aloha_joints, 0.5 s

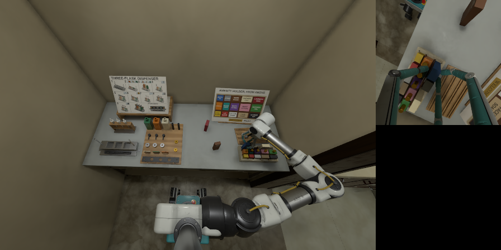R joints 73 76 -79 116 84 -88 41, 474 -421 130, -3 0 -100, 100 -1 -3, 28, tips 0 -37 201, 11 6 199, -11 6 199. Torso joints 412. Base. Camera 52 -9 1100, 50 2 -87, 3 -100 -1
[1.273, 1.322, -1.370, 2.026, 1.467, -1.539, 0.711, 0.16, 0.000, -0.037, 0.201, 0.011, 0.006, 0.199, -0.011, 0.006, 0.199, 0.412, 0.000, 0.000, 0.000]

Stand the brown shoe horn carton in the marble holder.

[1.273, 1.322, -1.370, 2.027, 1.467, -1.539, 0.711, 0.21, 0.000, -0.034, 0.200, 0.017, 0.009, 0.200, -0.016, 0.009, 0.199, 0.412, 0.000, 0.000, 0.000]
